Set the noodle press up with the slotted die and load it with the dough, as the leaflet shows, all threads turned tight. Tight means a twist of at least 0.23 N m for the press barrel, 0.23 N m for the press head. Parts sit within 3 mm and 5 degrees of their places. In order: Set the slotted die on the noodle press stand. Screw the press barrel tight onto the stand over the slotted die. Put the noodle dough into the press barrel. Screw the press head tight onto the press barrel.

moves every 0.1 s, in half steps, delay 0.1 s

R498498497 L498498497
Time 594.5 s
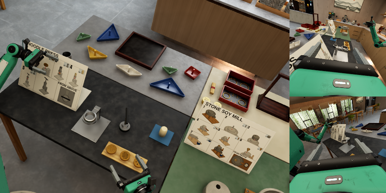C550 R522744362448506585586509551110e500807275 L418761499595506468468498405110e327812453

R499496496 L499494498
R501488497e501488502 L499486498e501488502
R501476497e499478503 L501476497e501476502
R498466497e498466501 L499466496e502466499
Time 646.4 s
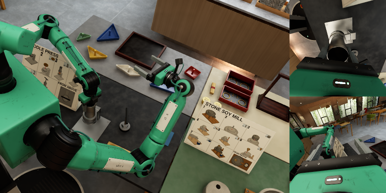C550 R533690455423506563564509576110e541754366 L475783452499600500577501564057e413710517

L499498496500614500500e514468498
L499498496500614502500
L497498497500616502500
L497498497501614504500
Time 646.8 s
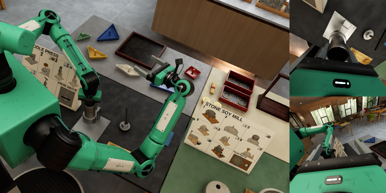C550 R533690455423506563564509576110e541754366 L476784452500600500599500485057e415703517

L497498497501614504500
L495498497501614504500e517470494
L495498497503614505500
L495498497503614505500
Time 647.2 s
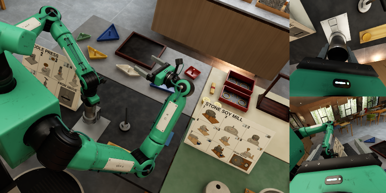C550 R533690455423506564564509576110e541754366 L476784451501600499546498411057e417697517

L495498497503614505500
L496498499505606505500
L494498500505568503500
L496498499504526501500
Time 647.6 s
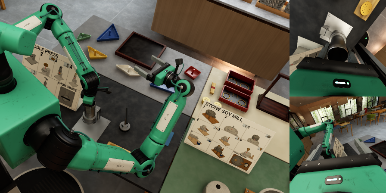C550 R533690455423506563564509576110e541754366 L476784451500600498478498402057e418694516

hold
hold
L496498499504500501515
hold
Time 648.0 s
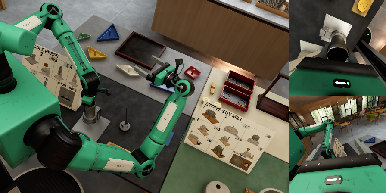C550 R533690455423506563564509576110e541754366 L476784451500600498476498403069e418693516

hold
L498498500
L498498500502492500500
L498498500502454500500e500506500
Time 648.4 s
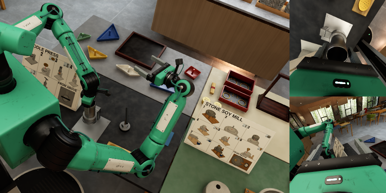C550 R533690455423506563564509576110e541754366 L476784451500600500478500402072e419693516

L496498501501412498500
L496498501501390496500
L496500499499386496500e489520505
L498500499500386498500
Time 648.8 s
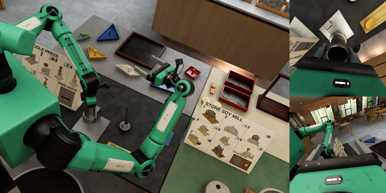C550 R533690455423506563564509577110e541754366 L475784451500600500539500408072e418696516

L498498499500386498500
L498498499501386498500
L498500499501386498500
L498500499501386498500e494526500
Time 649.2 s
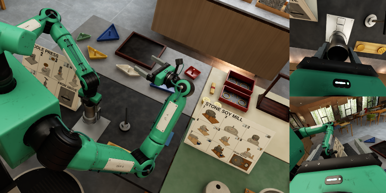C550 R533690455423506563564509576110e541754366 L475784451500600500594500467072e416701517

L498500499500386498500
L498498499499386496500
L496500499501386498500e490528501
L496498499501386498500
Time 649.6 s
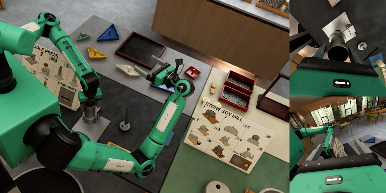C550 R533690455423506563564509576110e541754366 L475784451500600500588500548072e414707517

L498498499501386498500
L498498499500386498500e487530499
L498500500499386496500
L498500500501386496500
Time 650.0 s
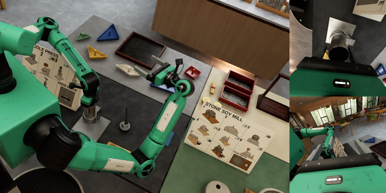C550 R533690455423506563564509576110e541754366 L475784451500600500513500599072e411715516

L498500499501386498500e489532497
L498498499500386498500
L498498499500386498500
L498498499501386498500e490534492
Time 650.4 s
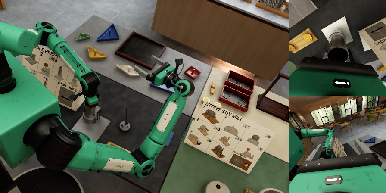C550 R533690455423506563564509576110e541754366 L475784451500600500443500582072e409720515

L498500499501394498500
L498500499501434498500
L498500499500474498500
hold
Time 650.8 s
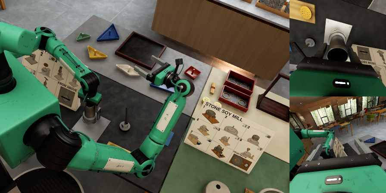C550 R533690455423506563564509576110e541754366 L475784451500600501406500535072e407727514

L498498499500500500460
L498498499500502500460
L498498499500502500460
L496498499500500500490
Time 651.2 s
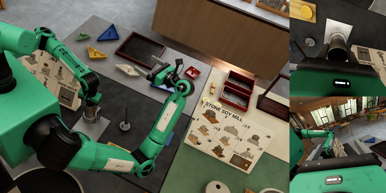C550 R533690455423506563564509576110e541754366 L476784451501600500406501534058e407727514

L496498501500508502490
L496498501500546502490e511478503
L496498501501588504500
L498498500501610504500
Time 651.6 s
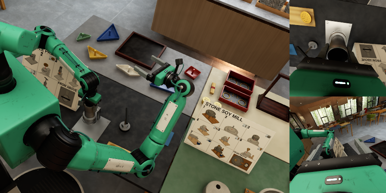C550 R533690455423506563564509577110e541754366 L475784451501600499422501563058e408724515

L498498500503614503500
L498498500503614503500e519462503
L498498500503614505500
L500498498505614503500
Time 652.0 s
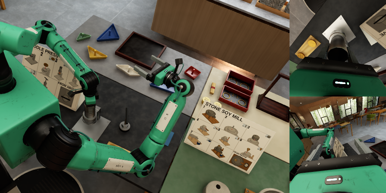C550 R533690455423506563564509577110e541754366 L475784451501600498484502599058e409719516

L500498498505614503500e521464501
L500498498504614501500
L500498498504614501500
L499498496502614500500
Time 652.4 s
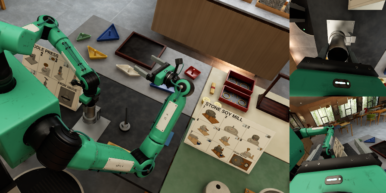C550 R533690455423506563564509577110e541754366 L475784452499600500571501571057e412710517

L499498496502614500500e516468498
L499498496500614502500
L499498494500614502500
L497498495500614502500
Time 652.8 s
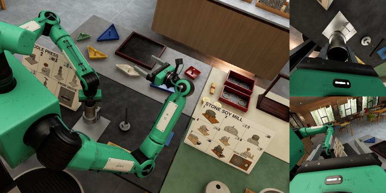C550 R533690455423506563564509576110e541754366 L476784452500600500600500496057e415704517

L497498495501614504500e515472496
L497498495501614504500
L495498495501616504500
L495498497501616506500
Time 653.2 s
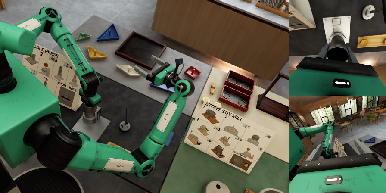C550 R533690455423506563564509576110e541754366 L476784451502600499564499423057e416699517

L495498497503616505500e519468493
L495498497503616505500
L498498500505610505500
L498498499505574503500
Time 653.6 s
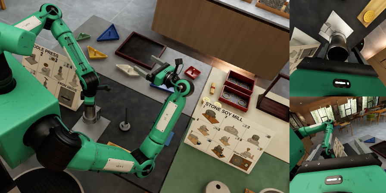C550 R533690455423506563564509577110e541754366 L476784451501600498498498400058e418694516

L496498499505530503500
hold
hold
L498498500504504501514
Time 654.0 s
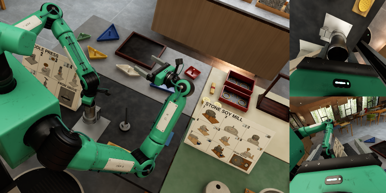C550 R533690455423506563564509577110e541754366 L475784451500600498478498403057e419693516

hold
hold
L498498499504502499500
R498502500498500500462 L498494499
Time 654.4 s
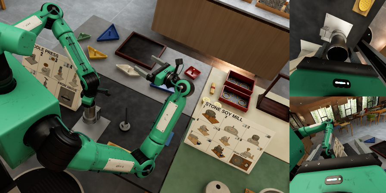C550 R533690455423506564564509576110e541754366 L475784451500600500476500403071e419693515

R506522499491502496500 L498470499
R516544498480504495500 L495444503500498500500
R524564498471506493500 L486424516502492500500
R529578499467508492500 L473420532504482499500
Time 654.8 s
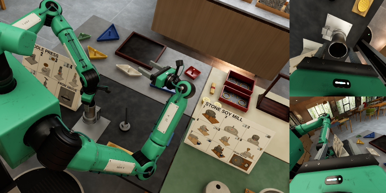C550 R537699455425517564566517573072e543753361 L474774453500600501478501402071e416686517

R531584498465512491500 L459434548507474496500e436450525
R531584498465514491500 L448452561509468494500e422460526
R532584498465514491500 L445462566509466494500e414470526
R535584499465516491500 L445466568507464494500e412476520
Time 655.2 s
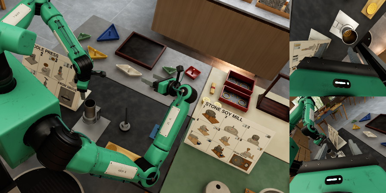C550 R543715455431535564573528563072e545752355 L466764463503600506497506400071e405679521

R537584499466518488500 L445466568507464494500
R534584497466518488500 L445466566509466494500
R534584495468520490500e503496487 L445464566508466492500
R536584495468522490500e501498489 L445466566508464492500
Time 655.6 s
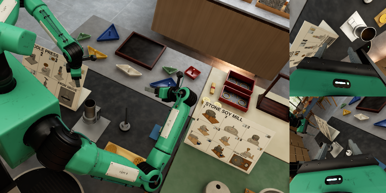C550 R552736455444557560583537542072e547750348 L454756479506599513526511404071e380673525

R536584497470524487500e502498491 L445466566508464492500
R538584496472524487500 L445466568508466492500
R538582496472526487500 L445466566506466490500
R538582496474526486500 L445464566505464488500
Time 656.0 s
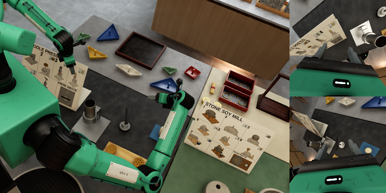C550 R559752454458572555591536522072e547750346 L444750491508598519548513413071e364672525

R538580494476528486500 L445464566507466488500
R538582494478528485500 L447466565507466488500e414508477
R538582494478528485500 L447466565505466488500e413508473
R538582496480530485500 L447464565505466488500
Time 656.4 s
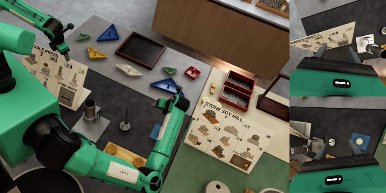C550 R568770454476585548596529497072e547750345 L433743506511596525569511429071e342674521

R540580494481532484500 L445464566507466488500
R540578494483532484500e487518514 L446466563507468486500
R540580494485532481500e484520517 L449468560505468486500
R538580494485530481500e484518519 L454470555505472488500
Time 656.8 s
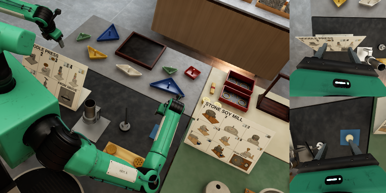C550 R576787453496592539594516472072e545752346 L422736520513594532585506448071e324678513

R538580494487530483500 L462474545504478491500
R534580495492526484500 L471480532502482491500
R522570496495518487500 L486488516
R509556496496510493500
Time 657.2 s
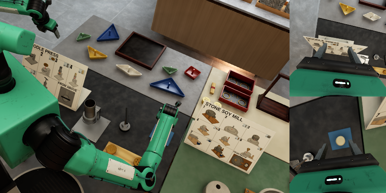C550 R584806453515594529587501451072e541757350 L415731529515592536593500462071e314683507

R503530497 L500498498
R501508498
R500498498
hold
hold
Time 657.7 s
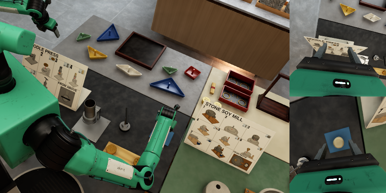C550 R585810453517594528587500450072e540758350 L415731530515592536593500462071e314683507

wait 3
R499496496 L501498496
L503498495
hold
hold
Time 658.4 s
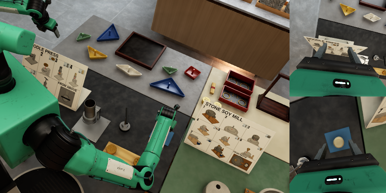C550 R585810452517594528587500450072e540758350 L415731529515592536593500462071e314683507

L499498496
hold
R500508498502500500500
R501524498
R503534495
R501532496
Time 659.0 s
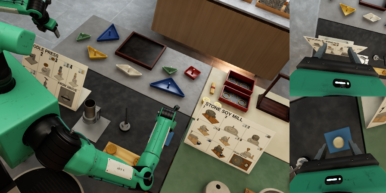C550 R585814452517594529587500450072e539759350 L415731529515592536593500462071e314683507

R499522496
hold
R501500498
R501498498502500500463
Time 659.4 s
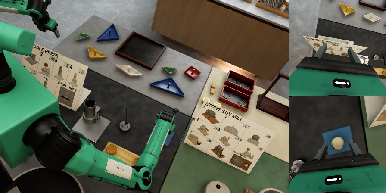C550 R585818452517594529587500450072e539760350 L415731529515592536593500462071e314683507

hold
R500498498500500500500
hold
hold
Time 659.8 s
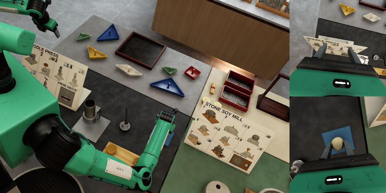C550 R585818452517594529587500450040e539760350 L415731529515592536593500462071e314683507

hold
hold
R493474498
R484450496500498500500
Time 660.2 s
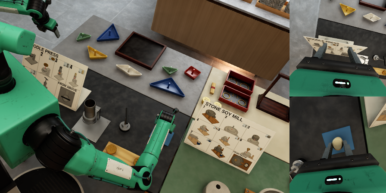C550 R585818452517594529587500450037e539760351 L415731529515592536593500462071e314683507

R463434493500496500500
R440432491500494500500e501500479
R425430490500494500500
R419430490500492500500
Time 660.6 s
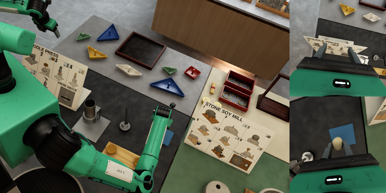C550 R574802451516594530588500453036e540759345 L415731529515592536593500462071e314683507

R417430490500492500500
R417430490500492502500
R417430490500492502500
R415430491498492500500
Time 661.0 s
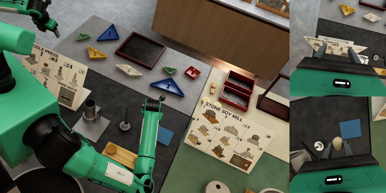C550 R559789449514594531591500458036e540758342 L415731529515592536593500462071e314683507

R413434489498492500500
R409438490500492502500
R406442489500492502500
R406444489500492500500e510488522
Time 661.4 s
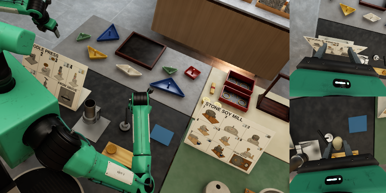C550 R538775447512594531593500464037e541758343 L415731529515592536593500462071e314683507

R404448489500492500500e523472525
R402450488500492502500e536454528
R402454488500492502500e540444537
R402454488500492500500e541436547
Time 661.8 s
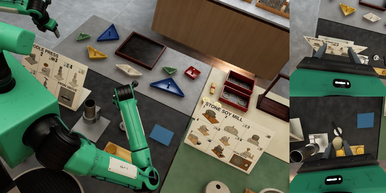C550 R520766445511594532595500468037e545752347 L415731529515592536593500462071e314682507

R400454488500492500500e536432559
R400454488500492502500e531430566
R398460487500492502500e524430576
R396468488500492502500e514428587
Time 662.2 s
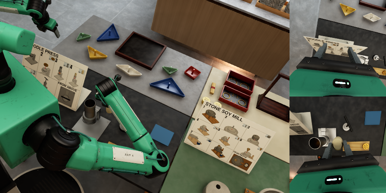C550 R499757442509594533597500474037e553739358 L415731529514592536593500462071e314682507

R400478488500492502500e502442586
R408488488500492502500e492448583
R427498490e488470565
R449504493500496500500e485490547
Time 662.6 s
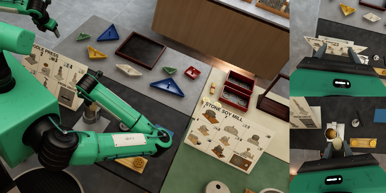C550 R479753440507594534598500479037e554726376 L415731529515592536593500462071e314682507

R469504493e490496527
R486500495e498488515
R495498497e501488506
hold
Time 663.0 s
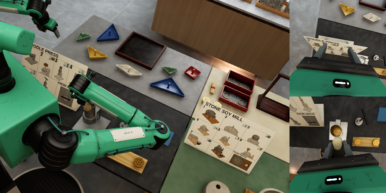C550 R473754440507594533598500480037e552724383 L415731529515592536593500462071e314682507

R499498496
hold
hold
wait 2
R503500514498500500500
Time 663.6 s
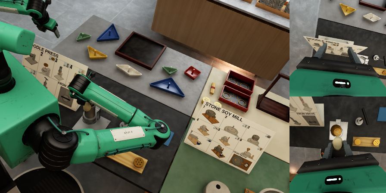C550 R473754440507594533598500480037e552723384 L415731529515592536593500462071e314682507

R504502532496500501500
R505504544494500501500
R506504546494500501500
R506508540
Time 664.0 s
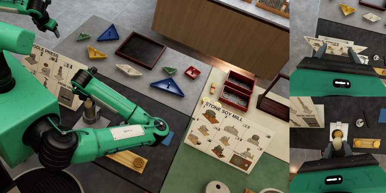C550 R474755447506595530598500480037e550723386 L415731529515592536593500462071e314682507

R505514526498500499500
R502528510
R500540500
R501548496
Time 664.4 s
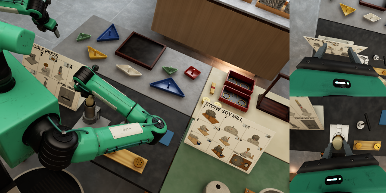C550 R475760452507596528598499480037e549724389 L415731529515592536593500462071e314682507

R501548496
R499542496
R499530496
R500514498
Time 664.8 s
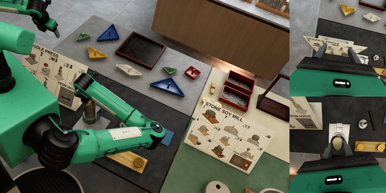C550 R475770452507596528598499480037e548730386 L415731529515592536593500462071e314682507

R500504498500500500536
hold
hold
R501498496
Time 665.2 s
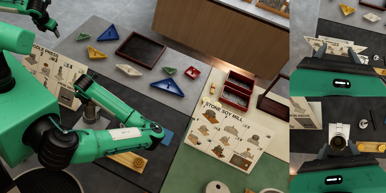C550 R475771452507596528598499480072e548731386 L415731529515592536593500462071e314682507

hold
hold
hold
R519482501498498500500
R540468504496494501478
